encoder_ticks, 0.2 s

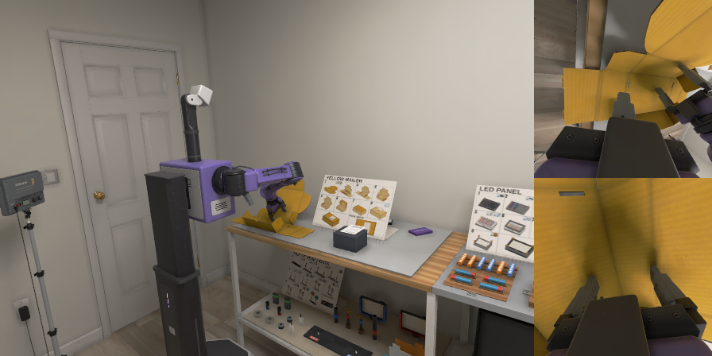R joints 92 20 63 92 -105 -63 14, 578 -27 49, 50 8 -86, 87 1 50, 93. L joints 83 57 85 99 -63 -65 57, 544 175 110, 16 -45 -88, 1 -89 46, 0. Torso joints 804. Base. Camera -808 -1257 655, 71 67 -20, 68 -73 -6
3091,2272,2770,3090,852,1331,2209,93,2989,2691,3017,3174,1336,1311,2701,0,804,0,0,2048

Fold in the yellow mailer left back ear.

3084,2271,2766,3088,834,1338,2218,94,2975,2682,3030,3125,1363,1326,2644,0,804,0,0,2048
